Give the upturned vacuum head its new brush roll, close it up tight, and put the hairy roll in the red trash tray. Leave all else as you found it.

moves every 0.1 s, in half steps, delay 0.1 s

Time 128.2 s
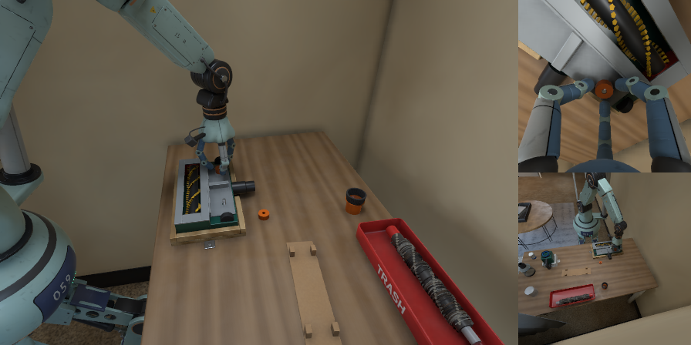C535 R472614423500600500450500587035t500474647i522513646m478513647e425494379

R500508500501386502500
R499506498500394500500
R499502498500434500500i503501501
R500500500500476500500
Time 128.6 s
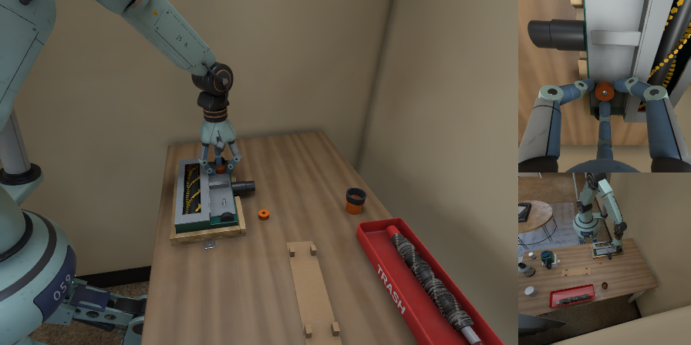C535 R472616423500600500402500522035t500474647i522513646m478513646e426495380

Ri501500500
Ri499500500
Rt500506500i495498500m504497500
R501500502500504500500
R501500502500506500500t500506500i495497500m504497500
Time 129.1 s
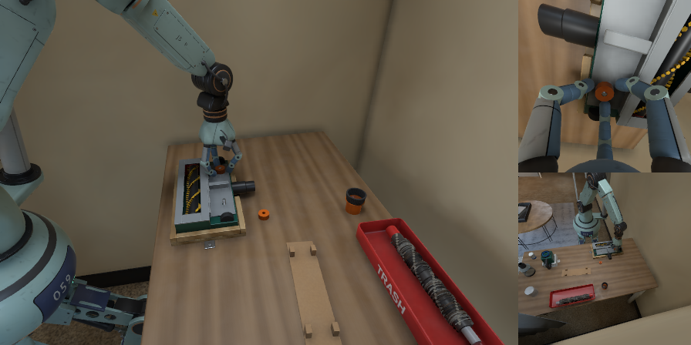C535 R472616423500600500401500511034t500475647i522513647m478513647e426495380

Rt500500499i495497500m504497500
Ri500499500m504498500
Rm504498500
R500500500500508500500t500503499i495497498m503498498
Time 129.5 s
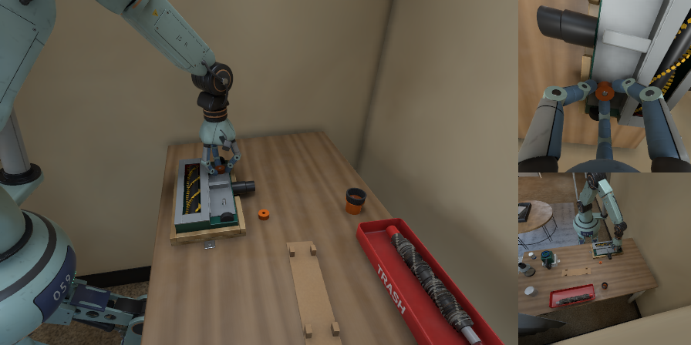C535 R472616423500600500401500514026t500478647i518510647m483510647e426495380

R500500500500546500500t500511497i486493494m511494494
R500500500499586498500t500517493i478488488m518489488
R500500500499602498500t500514494i480490489
R500500500500608500500t500511495i483491491m515490491
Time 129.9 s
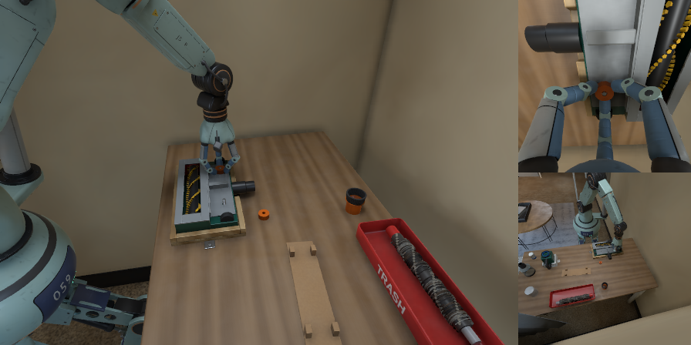C535 R472616423500600500411500545021t500481646i517509647m485510646e425495380

R500500500500608500500i484493492m513491492
R500500500499606498500
R500500500499606498500m513490493
R500500500499606498500t500512494i482491490m515489491
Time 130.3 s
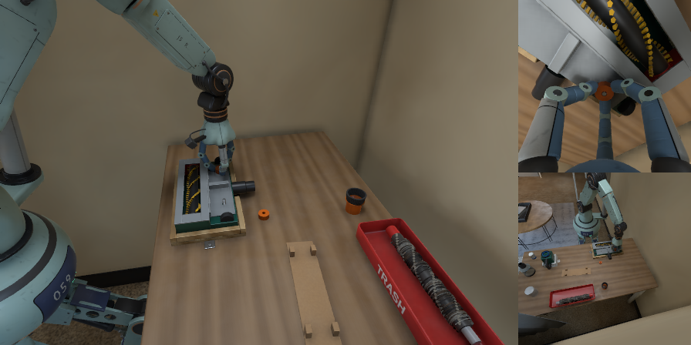C535 R472616423500600500472500596021t500481646i517509646m485509646e426495380

R500500500499606498500t500514493i480490489m517488489
R498500501500608500500t500516492i478489487m520487487
R498500501502610499500
R500500500499606498500i479489488
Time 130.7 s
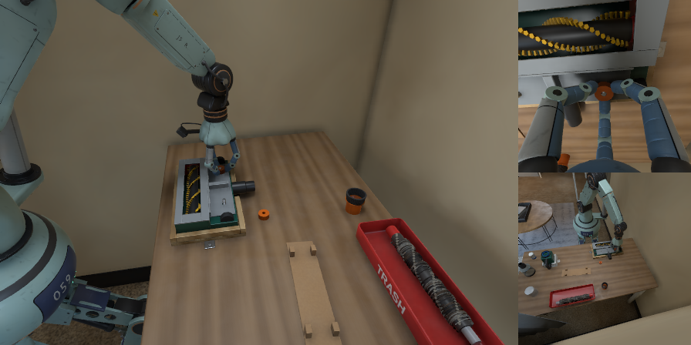C535 R473616423500600499541501591021t500481646i516509646m485509646e426495380

R500500500499604498500
R500500500500606500500
R500500500500608500500t500511495i485493492m513490492
R500500500499608498500
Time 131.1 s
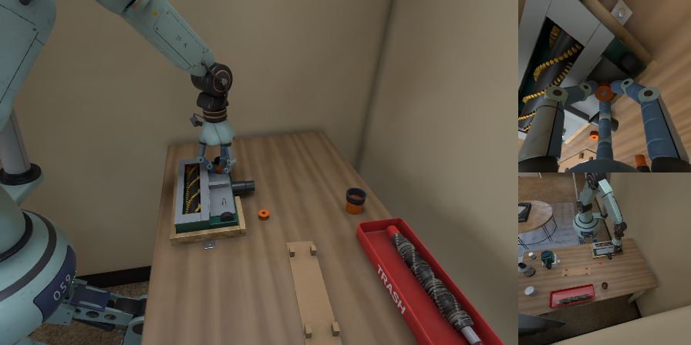C535 R472616423500600500597500523020t500481646i516509646m485509646e426495380

R500500500499608498500
R501500502500604500500t500513494i481494491m514487491
R501500502500590500500t500514493i478495489m514483489
R501500502500576500500t500516492i475496488m514480488
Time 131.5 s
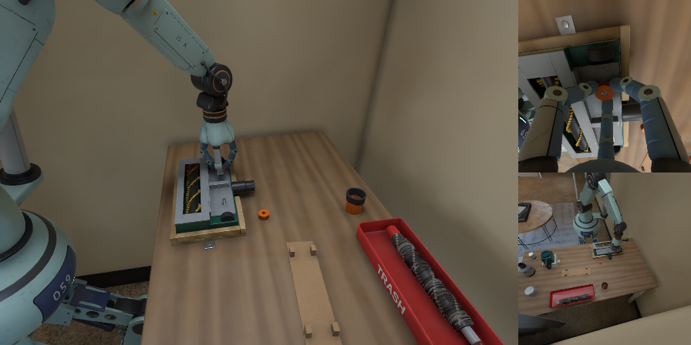C535 R472616423500600500585500447021t500481646i519505646m488513646e426495380

R502500503500566500500i473498487m512478488
R501500502499566498500i472499487m511477488
R498500501499566498500i475502489m511475488
R498498501500560500500i475505490m510473488
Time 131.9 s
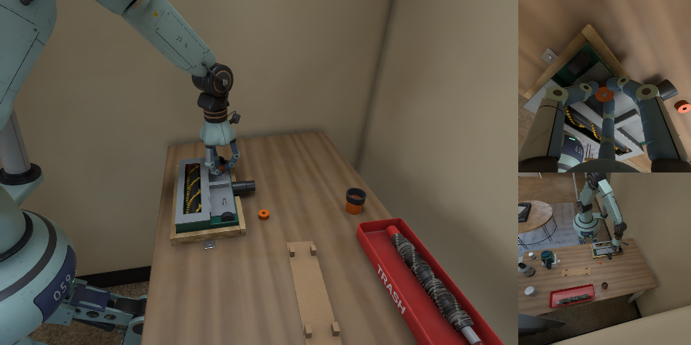C535 R473616424500600500546500411020t500482645i517501645m489515645e426495380

R500498500500540500500i476507491m509471488
Ri475509491m508470488
R497498499500504500500
hold
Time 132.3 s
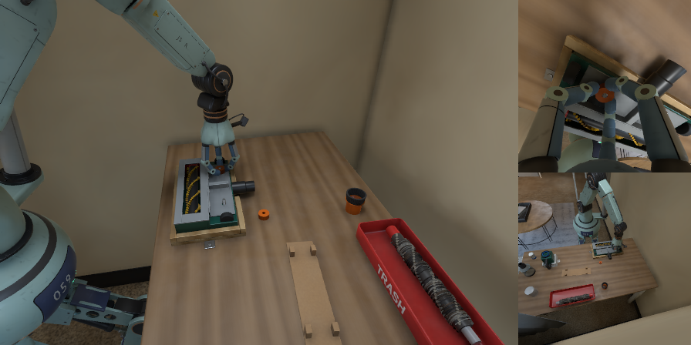C535 R473616424500600500519500402019t500483645i517500645m490517645e426495380

Rt500511495i481505493m509478491
R500498500t500504498i494501498m504494498
R500496500t500499500i501500500m499501500
Rt500497500i503502500m497501500
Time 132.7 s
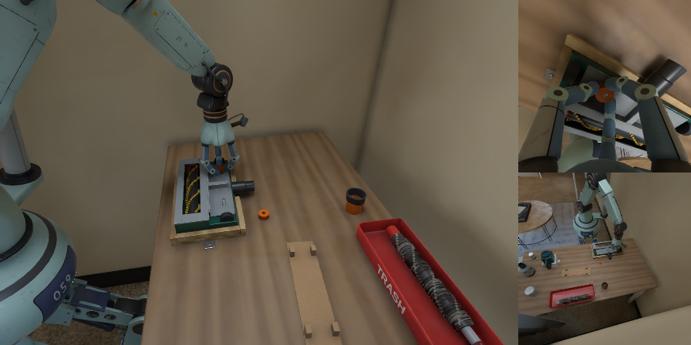C535 R472616424500600500519500402020t500482645i517500645m490517645e426495380

R500492500500500500500t500495500i504503500m495501500
R502482496500494500500t500492500i507509500m491500500
R508472490500484500500t500494501i505511501m491497501
R521470473500454500500i502509501m492496501
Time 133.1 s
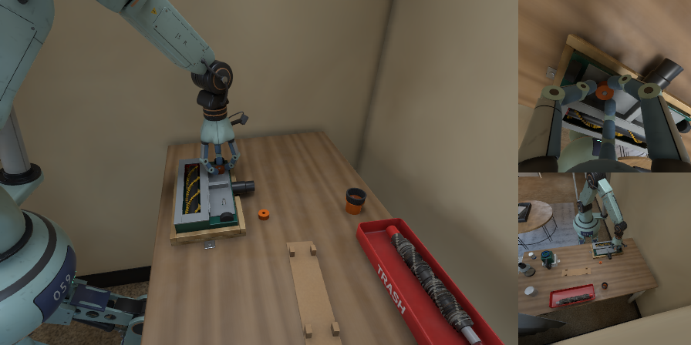C535 R473614423500600500520500402029t500477645i521503645m485519645e425494379

R537476457500426500500i500506501
R549484445501408502500m498498501
R553492441501402502500m499499500
R556498437500396500500
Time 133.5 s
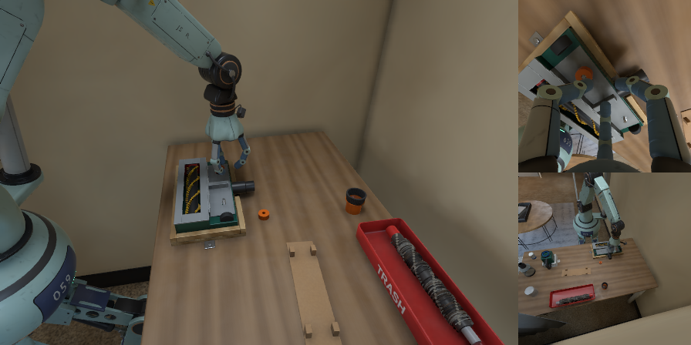C535 R480609415500600500564500424037t500473646i523512646m477514647e425493374

R556504437500398500500
R556508437500396500500
R556514437500396500500
R551520442500398500500
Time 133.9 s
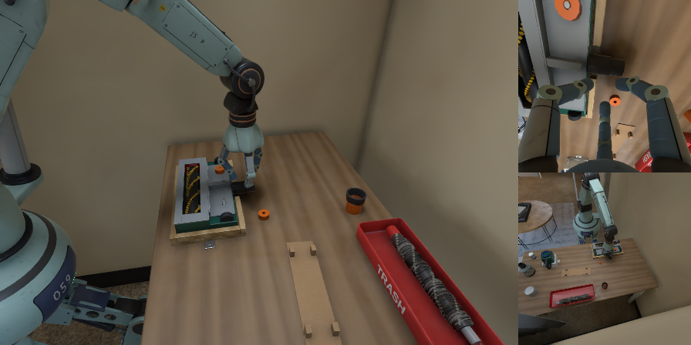C535 R492609401500600500600500492037t500473646i523513646m477514646e430495369

R547526446502402499500
R537532460502416499500
R524534474500436500500
R512522486499464498500
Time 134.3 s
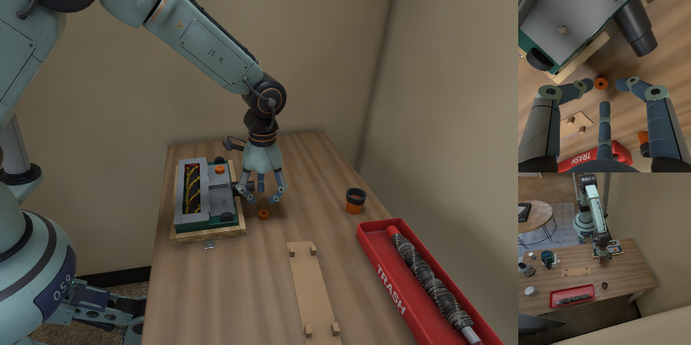C535 R502615389499600501581500558037t500473646i523513646m477514646e437500366

R502506496499488498500
hold
hold
hold
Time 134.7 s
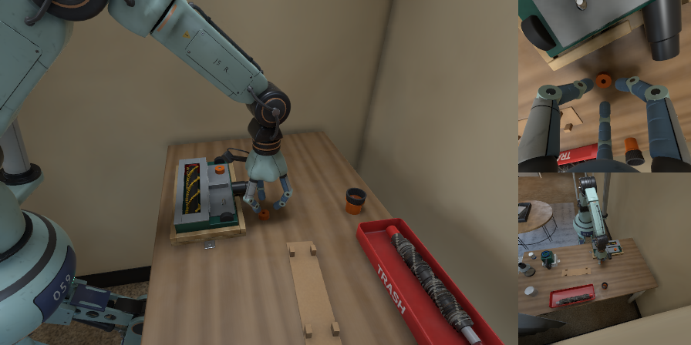C535 R504618387500600500570500571037t500473646i523513646m477514646e439502366

hold
R497512499
R496524500
R497526499
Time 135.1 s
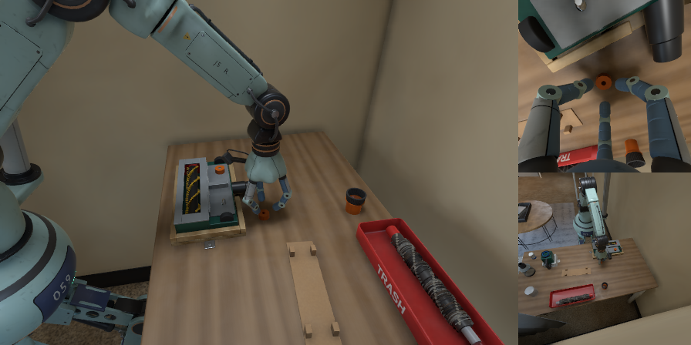C535 R503619387500600500570500571037t500473646i523513646m477514646e439502366

R499524498
R500522500
R500516500
R500510500
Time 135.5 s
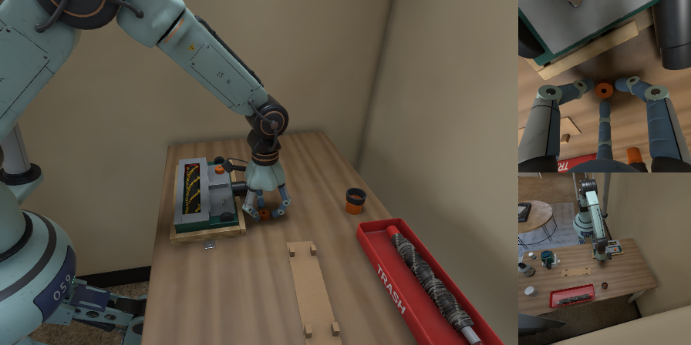C535 R503625387500600500570500571037t500473646i523513646m477514646e441504367

hold
R500500500
hold
Rt500504500i496498500m504497500
hold
Rt500504500i496498500
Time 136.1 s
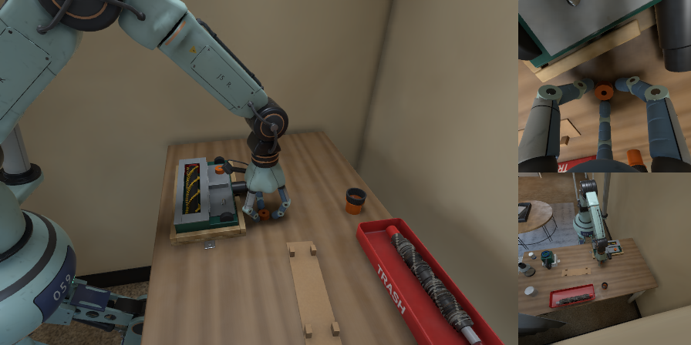C535 R503625387500600500570500571036t500474646i523513646m478513646e442505367

Rt500504500i496498500m504498500
Rt500504500i496498500m504498500
Rt500504500i496498500m504498500
Rt500500501i499500500m500499500
